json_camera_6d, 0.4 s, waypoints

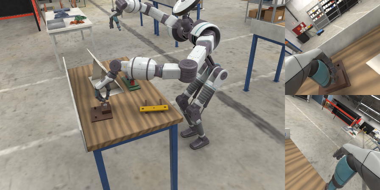R -256 -635 2163, 8 86 51, -64 -35 69, 119, tips 21 -14 152, 30 130 154, 6 130 155. L -261 21 1561, 8 85 51, 93 -25 28, 8, tips 21 -42 153, 34 -69 155, 9 -71 154. Base. Camera 894, -8 -85 -52
{"right": {"position": [-0.256, -0.635, 2.163], "rotation": [-0.766, 0.377, -0.520, -0.637, -0.348, 0.688], "gripper": 0.119, "thumb": [0.021, -0.014, 0.152], "index": [0.030, 0.130, 0.154], "middle": [0.006, 0.130, 0.155]}, "left": {"position": [-0.261, 0.021, 1.561], "rotation": [-0.366, -0.455, 0.812, 0.927, -0.251, 0.278], "gripper": 0.008, "thumb": [0.021, -0.042, 0.153], "index": [0.034, -0.069, 0.155], "middle": [0.009, -0.071, 0.154]}, "base": [0.000, 0.000, 0.000]}

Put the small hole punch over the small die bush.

{"right": {"position": [-0.256, -0.635, 2.162], "rotation": [-0.761, 0.380, -0.526, -0.644, -0.343, 0.684], "gripper": 0.119, "thumb": [0.021, -0.014, 0.152], "index": [0.030, 0.130, 0.154], "middle": [0.006, 0.130, 0.155]}, "left": {"position": [-0.244, -0.030, 1.565], "rotation": [-0.360, -0.456, 0.814, 0.929, -0.253, 0.268], "gripper": 0.000, "thumb": [0.022, -0.051, 0.150], "index": [0.033, -0.063, 0.153], "middle": [0.009, -0.067, 0.153]}, "base": [0.000, 0.000, 0.000]}
